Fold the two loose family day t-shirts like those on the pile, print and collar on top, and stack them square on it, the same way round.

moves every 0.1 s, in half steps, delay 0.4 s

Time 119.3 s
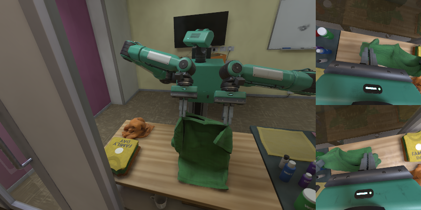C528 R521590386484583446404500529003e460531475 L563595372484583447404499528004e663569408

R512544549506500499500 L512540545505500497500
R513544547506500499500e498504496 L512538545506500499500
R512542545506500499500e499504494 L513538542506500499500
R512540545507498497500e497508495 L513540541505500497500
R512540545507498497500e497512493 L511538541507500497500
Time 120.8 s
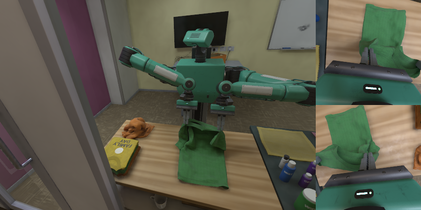C528 R531626422489592463404500529003e458538470 L573628406489592463404500529004e671583409

R511536541508500498500e509514487 L510532535508500498500
R511534541508500498500 L510532535507500497500
R510532540507500497500 L510532535507500497500
R511532537507498497500 L509528533508500498500
R510530535508498498500 L508528531508500498500
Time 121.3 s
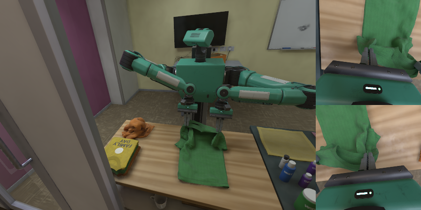C528 R535638433491595471404500529003e459542466 L577639416491595471404500529004e671588409

R507528534508500498500 L509526529507500497500
R506526532505500497500 L509524529505500497500
R508526531505500497500 L507524530505500497500
R508524531506500499500 L507524528
R508524531506500499500e511514486 L507522525504498498500
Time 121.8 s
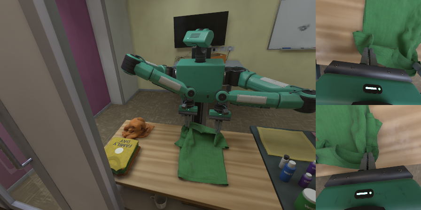C528 R538646442493597477404500529003e461547462 L579647424493597478404500529004e671593409

R507522530504500498500 L507522525506498499500
R507520528504500498500 L507520525506500499500
R507520528506498499500 L507520523505500497500
R506520526506498499500 L507518523505500497500
R505516524505500497500 L506516522504500498500
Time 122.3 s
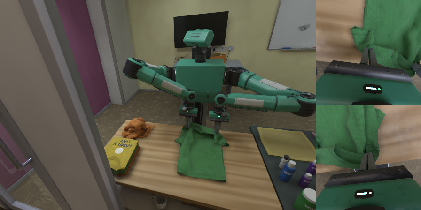C528 R540653450495598482404500529003e464552458 L581654431494598482404499528004e671597409

R503508516 L504508514502500499500
R501502506
hold
hold
hold
